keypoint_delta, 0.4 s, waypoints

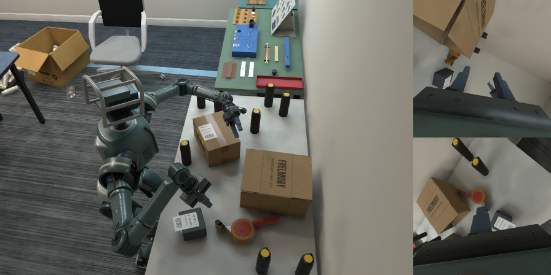R -36 1113 684, 45 89 -4, -62 28 -73, 0. L 110 1200 1141, 26 23 -94, 23 -96 -17, 54. Base. Camera 1496, -3 73 68, 100 4 0

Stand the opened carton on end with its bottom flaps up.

R500500499501500501502500501 L508473448418590497510558551 B500500500
